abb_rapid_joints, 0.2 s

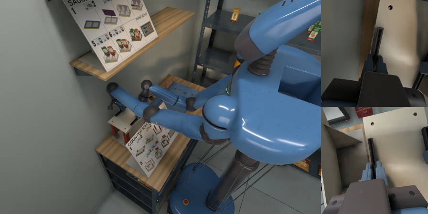R joints -20 34 81 29 -102 -58, 587 80 1043, 0 51 -86, 100 -4 -2, 12. L joints -8 59 37 11 -95 -83, 723 82 1040, -1 -19 -98, -100 4 0, 12. Torso joints 750. Base. Camera 53 691 1984, 35 -59 -73, -85 -53 2
T_ROB_R: MoveAbsJ [-19.7,34.0,81.2,29.5,-101.8,-58.4], vmax, fine, tool0;
T_ROB_R: g_MoveTo 12.3;
T_ROB_L: MoveAbsJ [-8.1,59.4,37.0,10.8,-95.3,-82.8], vmax, fine, tool0;
T_ROB_L: g_MoveTo 12.4;
Set_torso [749.6];
Set_base [0.0,0.0,0.0];

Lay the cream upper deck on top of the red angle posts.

T_ROB_R: MoveAbsJ [-19.7,33.7,81.1,29.2,-100.9,-58.5], vmax, fine, tool0;
T_ROB_R: g_MoveTo 0.1;
T_ROB_L: MoveAbsJ [-8.1,59.1,36.8,10.8,-95.0,-82.9], vmax, fine, tool0;
T_ROB_L: g_MoveTo 0.0;
